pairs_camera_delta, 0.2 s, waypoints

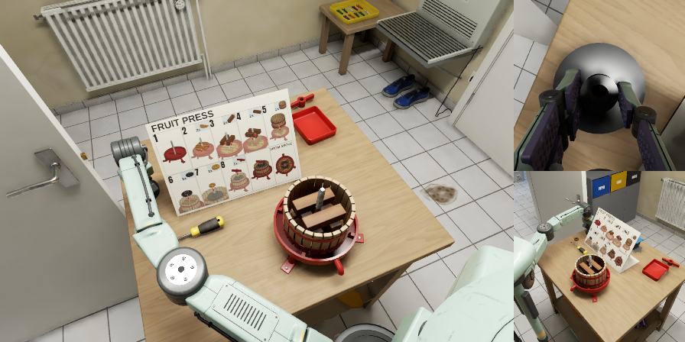R -373 53 1014, -18 41 89, 68 -61 42, 35. Base. Camera 857, -4 -60 -80

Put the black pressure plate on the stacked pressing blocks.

position x=+0 y=-16 z=-22 rotation rx=+0.2 ry=+1.9 rz=+2.8 grip=-10 | base forward=+0 left=+0 turn_left=+0.0
